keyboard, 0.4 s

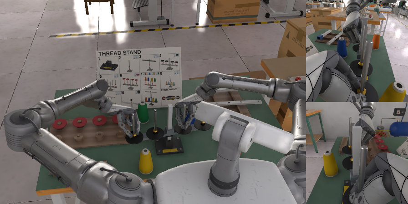R 117 908 934, -10 84 -53, -98 0 19, 0, tips 17 40 133, 20 50 131, 7 49 67, -11 46 60. L -86 910 898, 34 79 -52, -84 0 -55, 5, tips 16 -34 134, 17 -62 135, 7 -48 68, -12 -47 60. Base. Camera 1028, -1 64 77, 100 1 0

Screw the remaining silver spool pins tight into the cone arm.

R> r2 w3 i1 q1 j1 z15 thumb -5 -44 15 index -7 45 16 middle 0 -1 8 ring 0 -1 7 L> q1 j1 z2 thumb -3 35 15 index -6 -32 16
